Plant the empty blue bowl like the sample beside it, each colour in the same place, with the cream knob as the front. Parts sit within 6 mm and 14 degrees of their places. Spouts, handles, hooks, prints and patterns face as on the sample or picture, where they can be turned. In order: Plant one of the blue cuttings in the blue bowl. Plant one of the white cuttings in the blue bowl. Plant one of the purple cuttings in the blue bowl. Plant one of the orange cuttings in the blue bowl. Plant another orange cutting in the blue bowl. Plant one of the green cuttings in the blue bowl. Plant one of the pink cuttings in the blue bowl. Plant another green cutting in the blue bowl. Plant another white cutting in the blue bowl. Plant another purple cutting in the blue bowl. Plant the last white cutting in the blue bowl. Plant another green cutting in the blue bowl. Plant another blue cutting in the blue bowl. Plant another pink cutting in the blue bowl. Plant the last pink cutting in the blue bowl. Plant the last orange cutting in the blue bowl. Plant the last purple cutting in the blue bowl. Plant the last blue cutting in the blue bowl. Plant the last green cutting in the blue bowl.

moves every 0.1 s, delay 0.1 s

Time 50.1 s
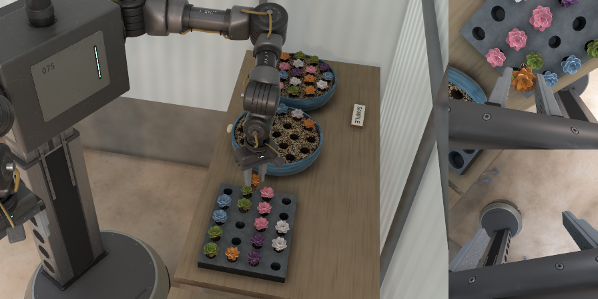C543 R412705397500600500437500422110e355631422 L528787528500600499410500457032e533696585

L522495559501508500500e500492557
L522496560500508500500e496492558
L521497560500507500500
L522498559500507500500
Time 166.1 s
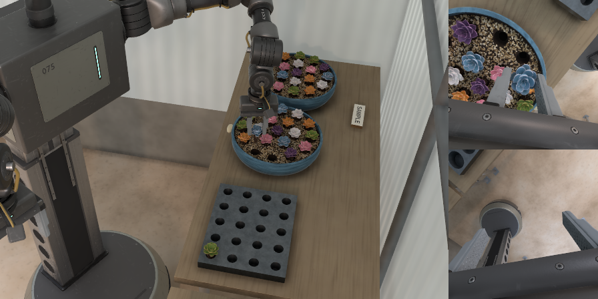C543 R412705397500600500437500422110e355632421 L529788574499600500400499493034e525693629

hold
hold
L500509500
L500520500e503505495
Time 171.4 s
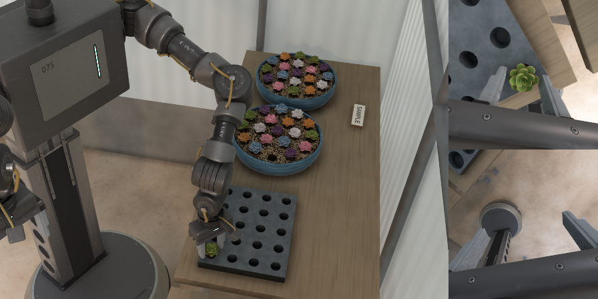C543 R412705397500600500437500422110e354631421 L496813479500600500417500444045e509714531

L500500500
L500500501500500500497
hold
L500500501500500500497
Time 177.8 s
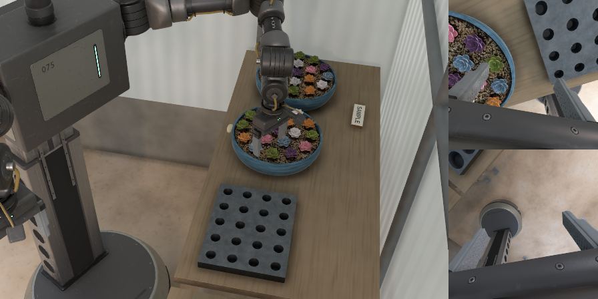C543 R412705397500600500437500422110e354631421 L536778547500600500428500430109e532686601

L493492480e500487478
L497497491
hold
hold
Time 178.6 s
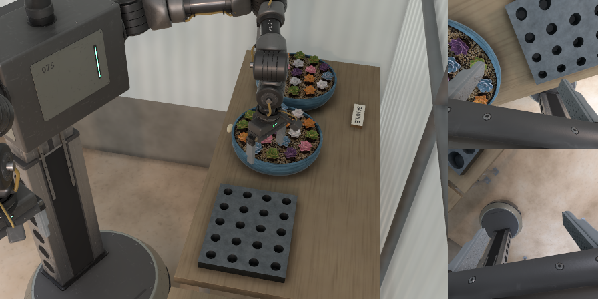C543 R412705397500600500437500422110e354631421 L534775540500600500428500430109e532683596

hold
hold
hold
hold
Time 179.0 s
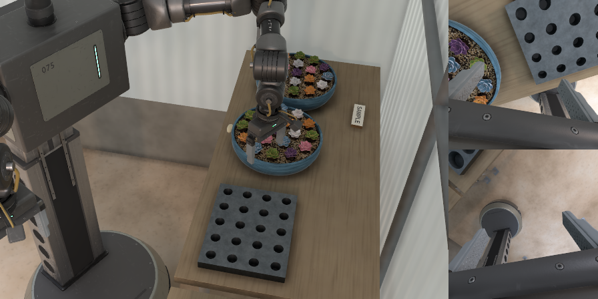C543 R412705397500600500437500422110e354631421 L534776540500600500428500430109e532683596

hold
hold
hold
hold
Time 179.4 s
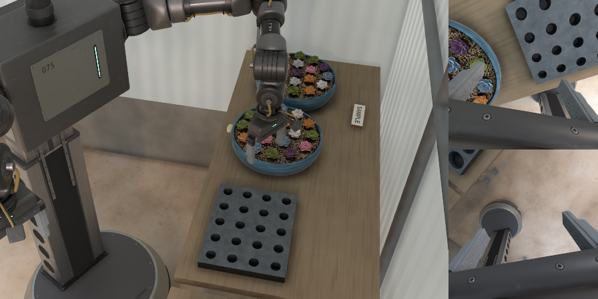C543 R412705397500600500437500422110e354631421 L534776540500600500428500430109e532683596

done
